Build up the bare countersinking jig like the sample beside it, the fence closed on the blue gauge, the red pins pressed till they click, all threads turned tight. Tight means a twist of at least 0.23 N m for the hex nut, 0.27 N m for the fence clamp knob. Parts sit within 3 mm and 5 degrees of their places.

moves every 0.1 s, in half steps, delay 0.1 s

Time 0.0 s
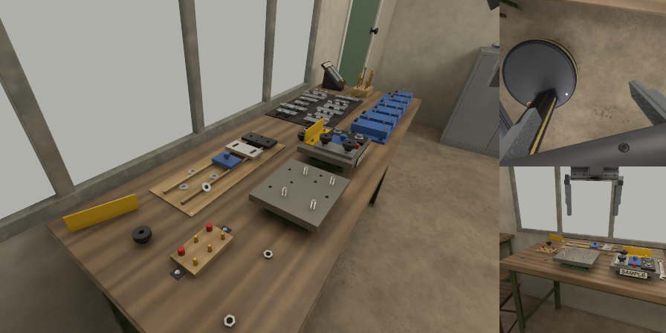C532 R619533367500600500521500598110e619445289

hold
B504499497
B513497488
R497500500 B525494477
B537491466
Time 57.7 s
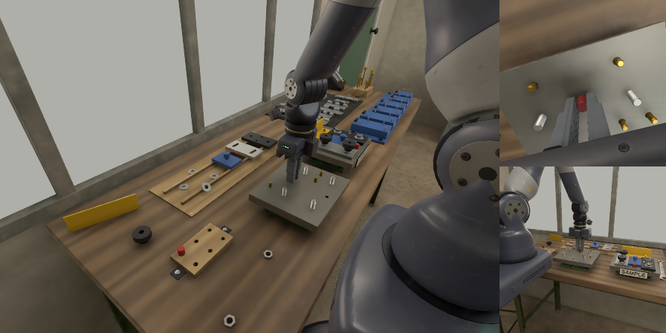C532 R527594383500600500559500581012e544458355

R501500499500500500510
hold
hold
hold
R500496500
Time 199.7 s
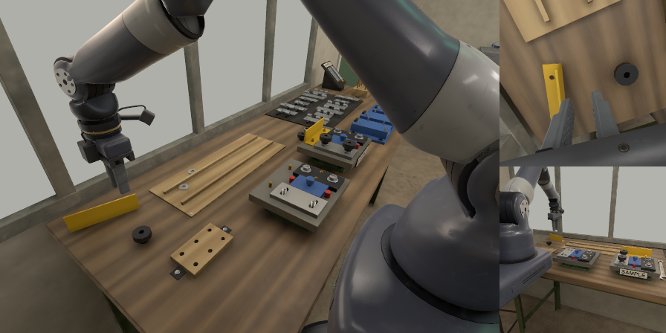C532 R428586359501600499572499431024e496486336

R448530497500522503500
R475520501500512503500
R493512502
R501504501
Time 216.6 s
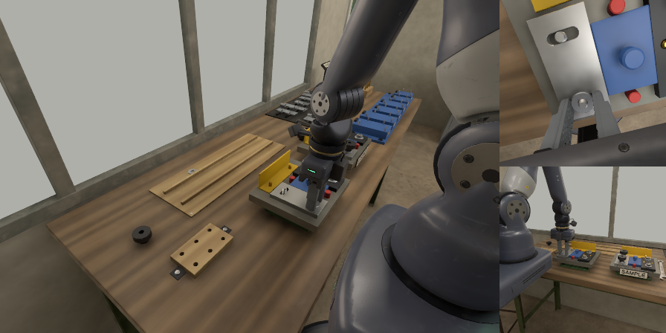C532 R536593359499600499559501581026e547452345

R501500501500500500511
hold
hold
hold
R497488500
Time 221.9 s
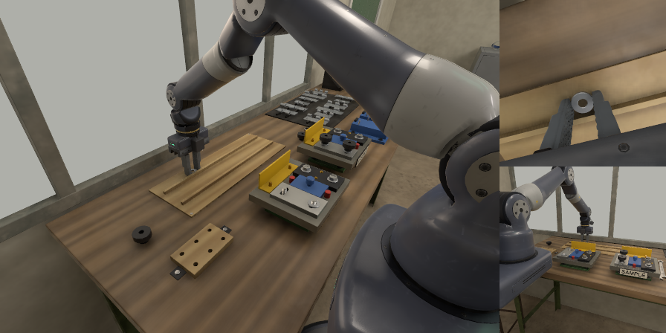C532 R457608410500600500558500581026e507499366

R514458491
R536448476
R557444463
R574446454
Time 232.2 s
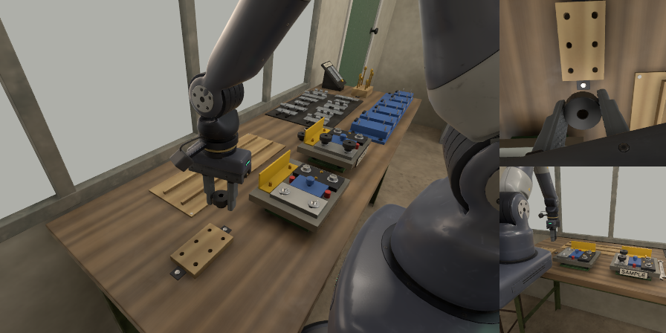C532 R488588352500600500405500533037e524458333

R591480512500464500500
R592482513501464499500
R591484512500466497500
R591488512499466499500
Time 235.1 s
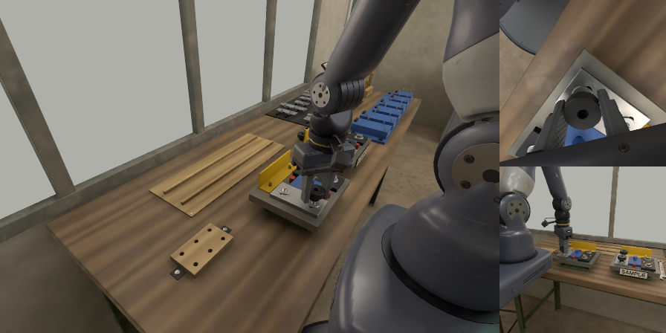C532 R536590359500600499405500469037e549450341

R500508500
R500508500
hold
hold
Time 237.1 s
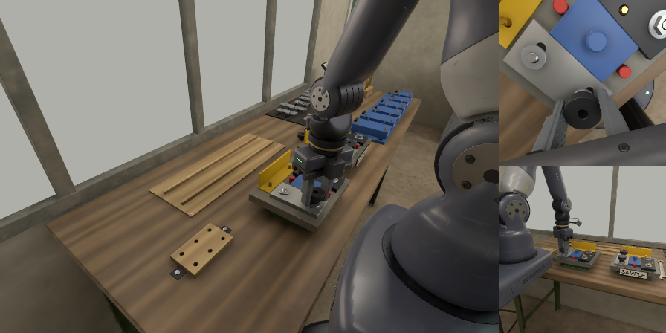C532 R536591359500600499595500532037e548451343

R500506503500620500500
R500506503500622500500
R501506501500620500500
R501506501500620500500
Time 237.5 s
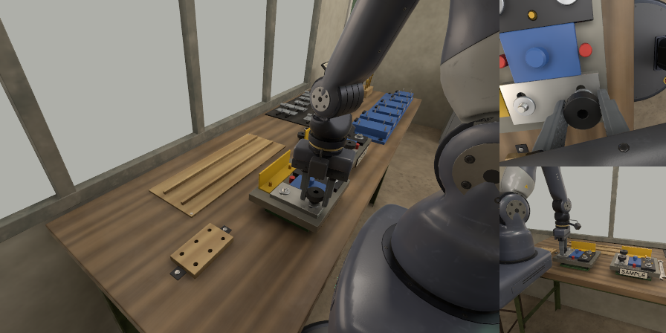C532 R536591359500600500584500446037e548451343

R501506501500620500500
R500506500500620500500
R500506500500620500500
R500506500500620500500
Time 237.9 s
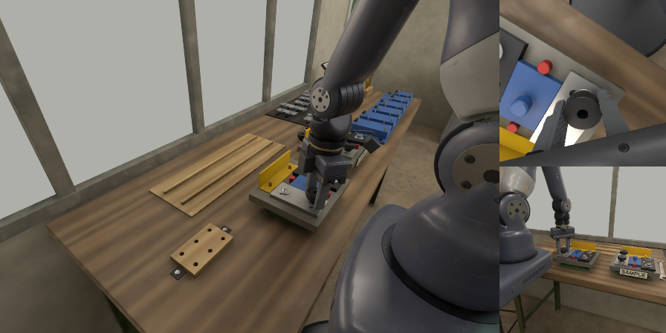C532 R536591359500600500511500401037e548451342

R500506500500620500500
R500506500500612500500
R500506500500570500500
R500506500500526500500
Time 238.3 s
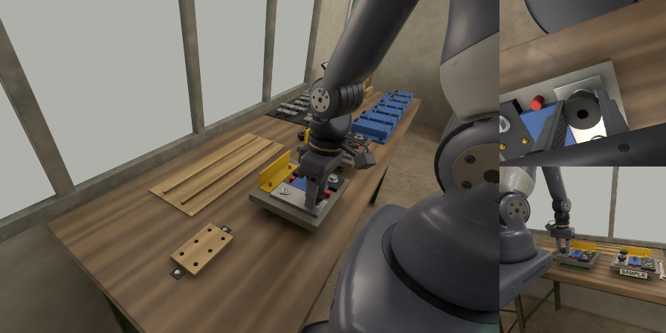C532 R536591359500600500435500424037e548451342

hold
hold
R500502500
R500500500500502500510
R499500499500502500509
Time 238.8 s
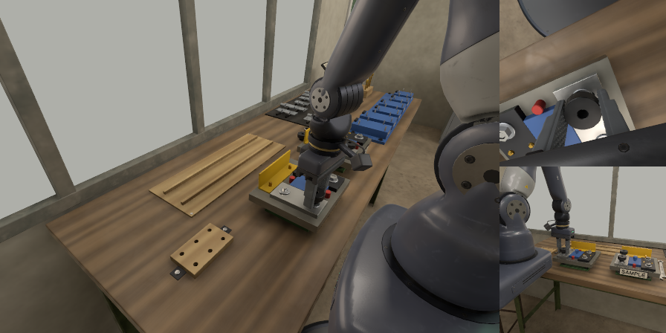C532 R536591359500600500431500427037e548451342

hold
hold
R501498501499492501500
R501498501499452501500
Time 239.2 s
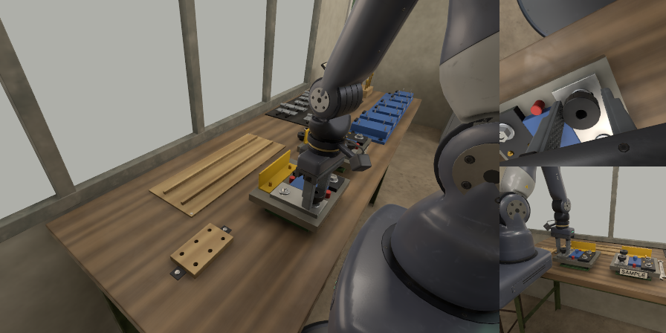C532 R536591359500600500431500427046e547451342

R501500501500410500500
R500500500500390500500
R500498500500386500500
R500498500501386501500
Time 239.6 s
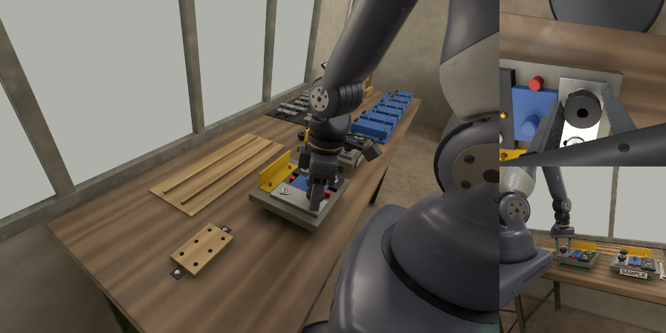C532 R536591359500600499490499400046e548451343

R500500500501384501500
R501500499500386500500
R501500499500386500500
R500500500500386500500
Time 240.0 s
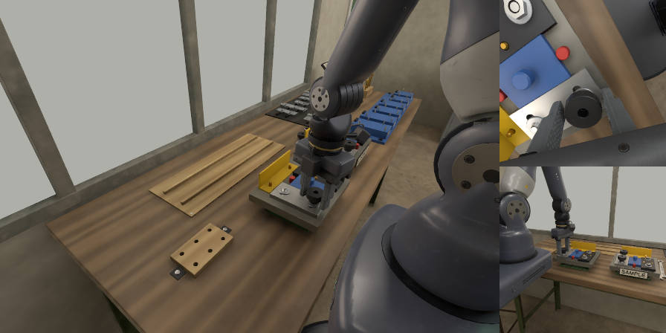C532 R536591359500600500570500429046e548451342

R501498501500386500500
R500498500500386500500
R500500500500386500500
R500500500500384500500
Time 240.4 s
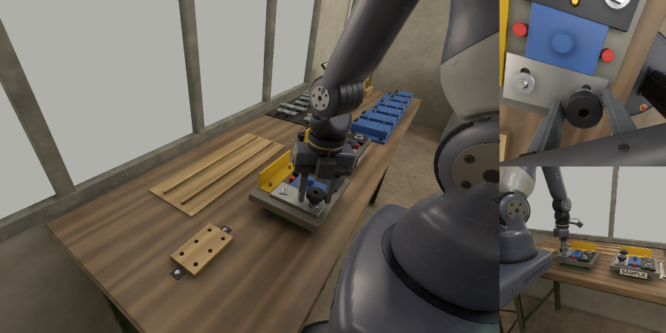C532 R536591359500600500600500506046e548451342

R501500499499386501500
R501498499499386501500
R501498501500386500500
R501500501501384501500
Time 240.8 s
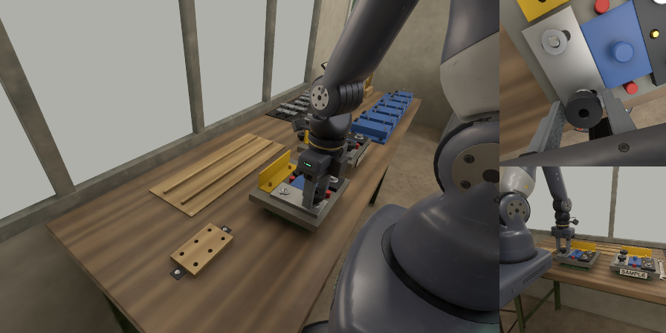C532 R536591359500600499561501580046e548451342

R500500500501384501500
R500500500500386500500
R500498500500384500500
R500498500501386501500
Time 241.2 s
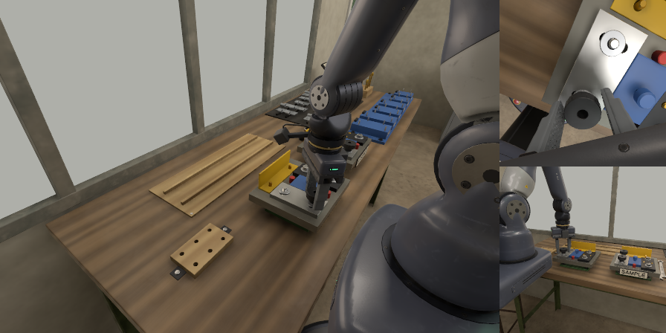C532 R536591359500600499478501598046e548451342

R501500499501386501500
R503500500500386500500
R501500501500394500500
R500498500500432500500
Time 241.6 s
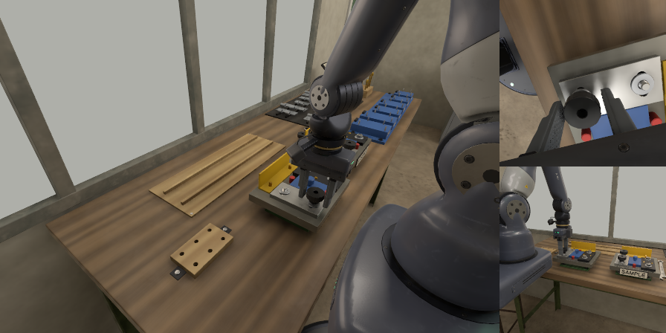C532 R536591359500600499412501548046e548451342

R500500500500474500460
R500500500500496500460
R500500500500502500460
R500498500501502501463
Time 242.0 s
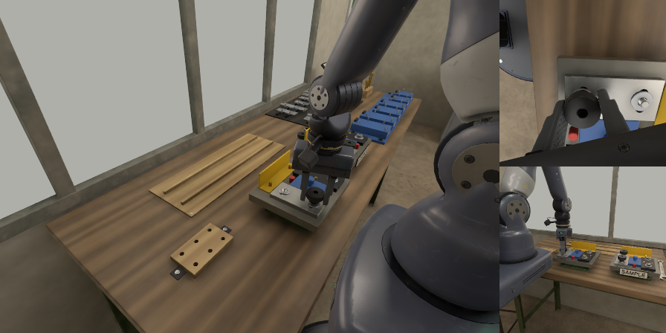C532 R536591359501600499404501529036e548451342

R499498501501508501500
R499498501500548500500
R499498501500592500500
R499500501500612500500
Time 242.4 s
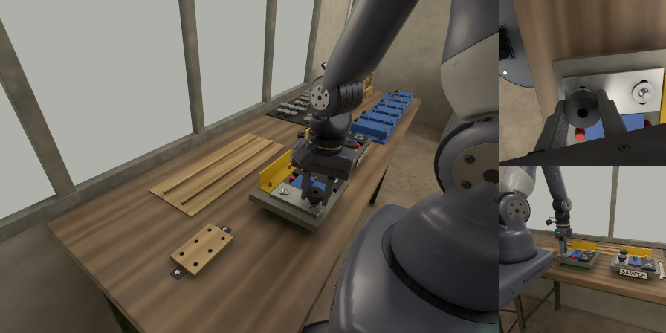C532 R536591359500600499414501551034e548451342

R499500501500616500500
R499500501500618500500
R499500501500618500500
R499500501499616499500
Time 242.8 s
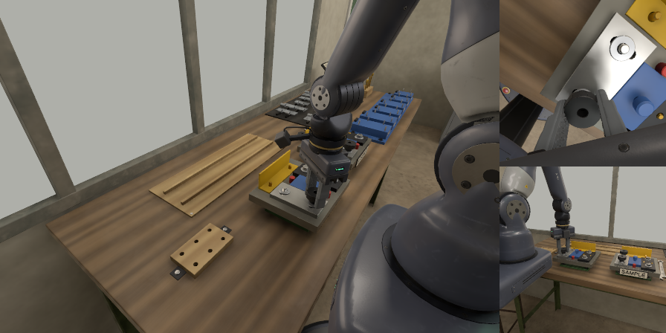C532 R536591359500600499483501598034e548451342

R499500501499616499500
R499500501499618499500
R499500501499618499500
R499500501497618500500
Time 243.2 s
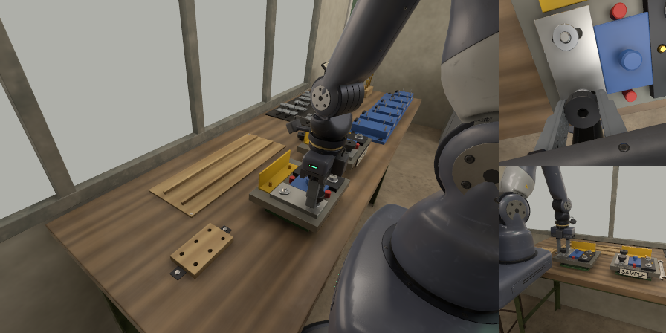C532 R536591359500600500563500578034e548451342

R499500501499618501500
R499500501497618500500
R497500500499616501500
R499500501499616501500
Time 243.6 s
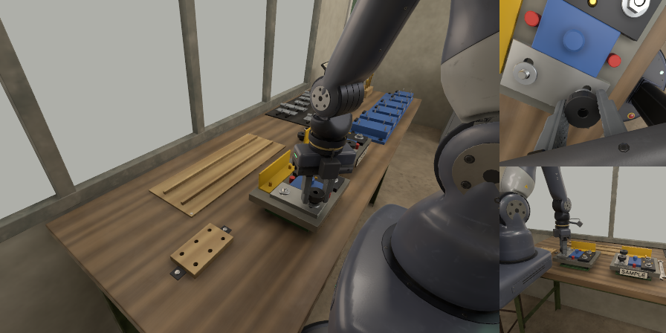C532 R536591359500600500600500502034e548451342

R499500501499616501500
R499500501500616500500
R499500501500618500500
R499500501499618501500
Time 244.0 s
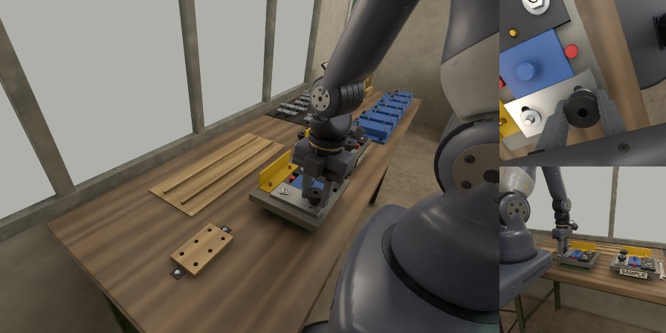C532 R536591359500600500567500426034e548451342

R499500501500616500500
R499500501500616500500
R499500501500618500500
R499500501500616500500
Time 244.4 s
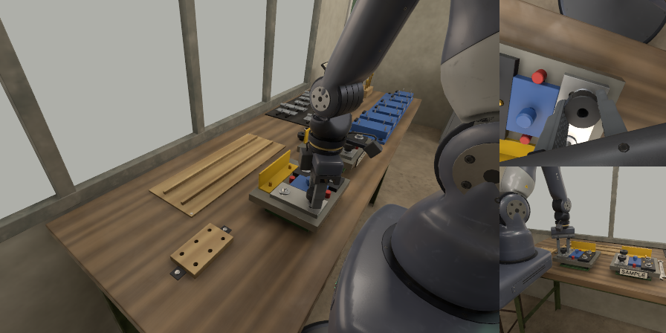C532 R536591359500600500487500401034e548451342

R499500501500608500500
R499498501500568500500
hold
R499498501500506500500
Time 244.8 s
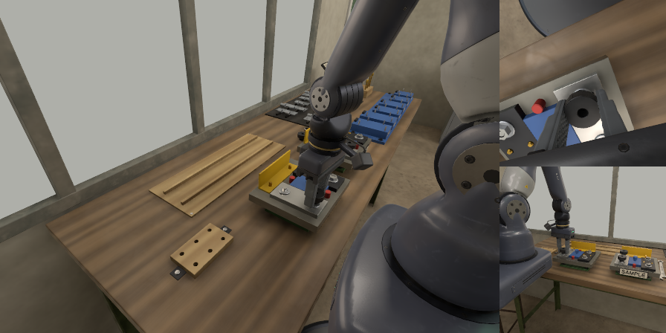C532 R536591359500600500432500427034e548451342

hold
hold
R499498501500500500511
hold
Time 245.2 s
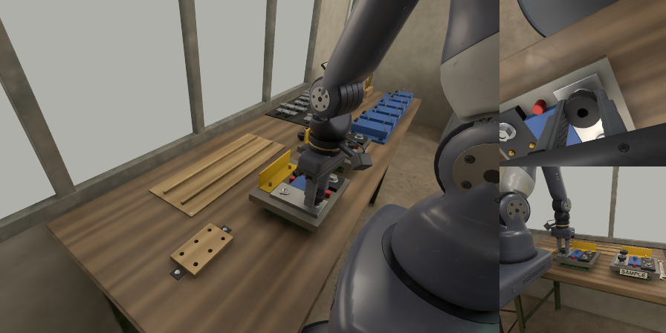C532 R536591359500600500431500428034e548451342

hold
R501500499
R501500499500492500500
R501500499500454500500
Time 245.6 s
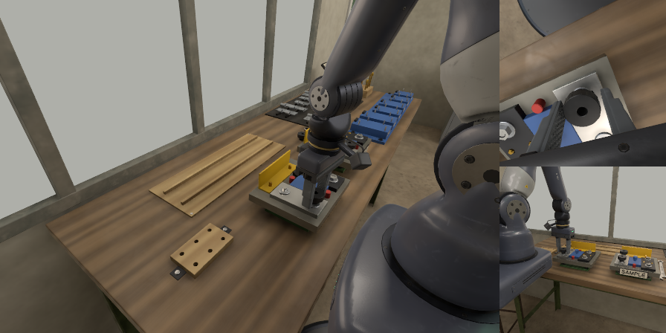C532 R536591359500600500431500427045e548451342

R500500500500412500500
R500500500499392501500
R500500500499386501500
R501500499500388500500
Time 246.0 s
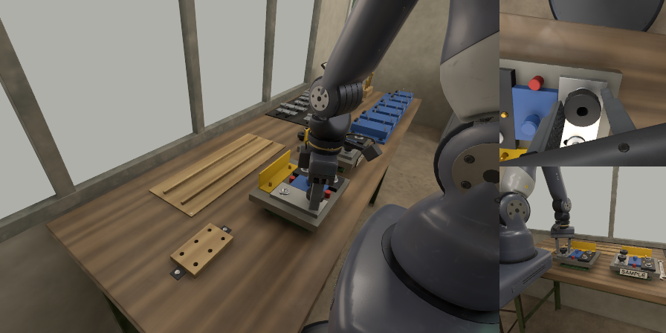C532 R536591359500600499490499401045e548451342

R501500499501388501500
R500498500501388501500
R501498501500386500500
R500500500500386500500
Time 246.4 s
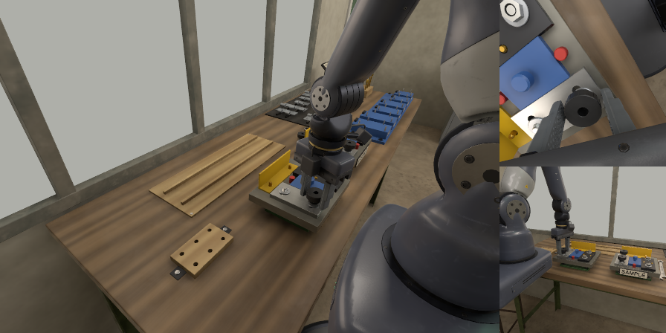C532 R536591359500600500567500426045e548451342

R500500500500386500500
R501500499500386500500
R500500500500388500500
R501500501500390500500
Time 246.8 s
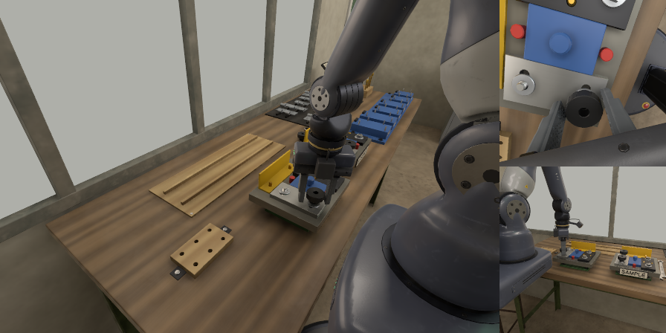C532 R536591359500600499600500502045e548451342

R501498501500386500500
R501498499500386500500
R501500499500388500500
R500500500500388500500
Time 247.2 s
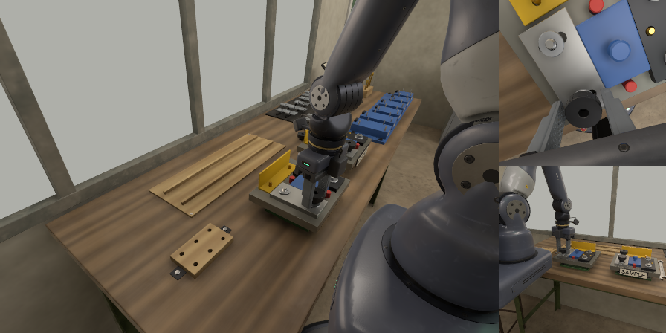C532 R536591359500600499565501576045e548451342

R500500500500388500500
R500500500499388501500
R501500501499388501500
R501500501501388501500
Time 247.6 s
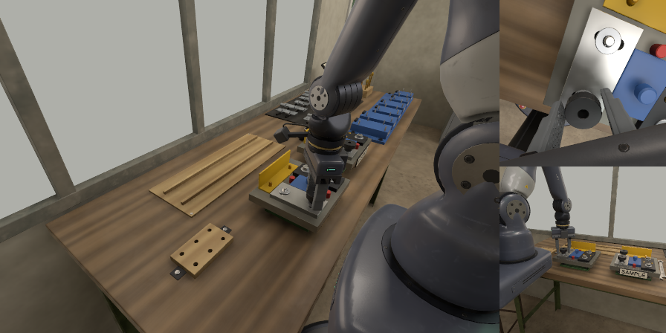C532 R536591359500600498487502599045e548451342

R501500499501386501500
R501498499500388500500
R500498500500388500500
R500500500501388501500
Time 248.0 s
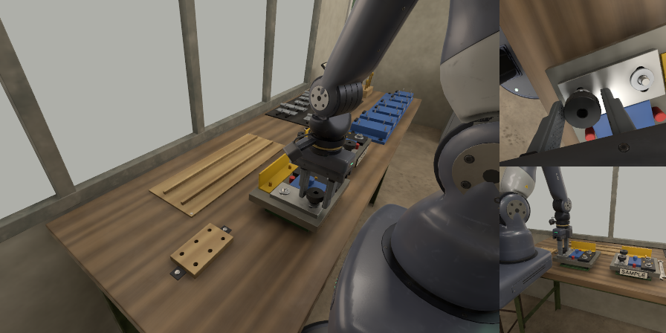C532 R536591359501600499417501556045e548451342

R500500500501394501500
R500500500500434500500
R501500501500478500460
R503500500500498500460
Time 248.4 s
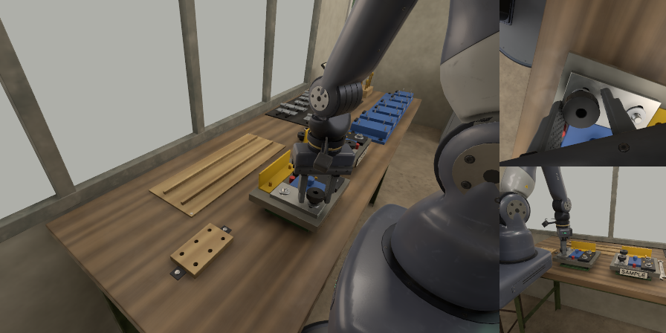C532 R536591359500600499400500498045e548451342

R501498499500500500460
R499498499500500500465
R499498499500508500500
R499498499500548500500
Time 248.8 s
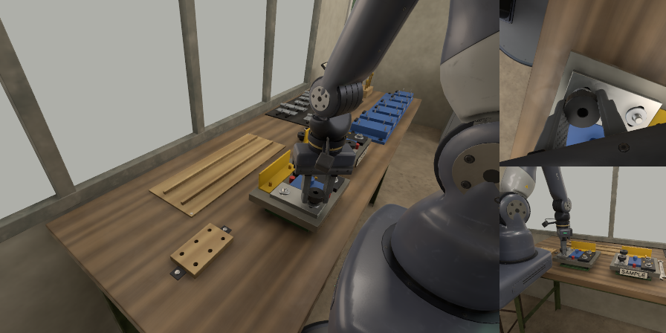C532 R536591359500600499400500498034e548451342

R499498499500590500500
R499500499500610500500
R499500499500614500500
R499500499500614500500
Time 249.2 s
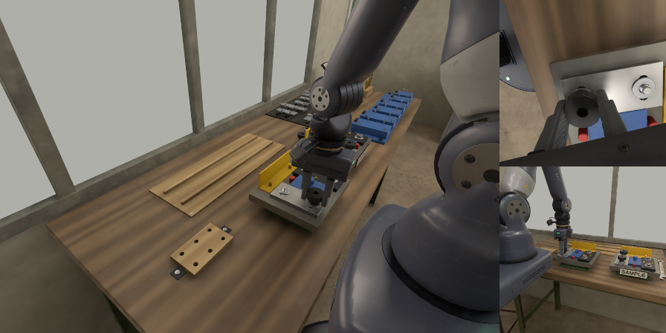C532 R536591359500600499419501559034e548451342

R499500499500616500500
R497500500500614500500
R497498500499614499500
R497498500497614500500
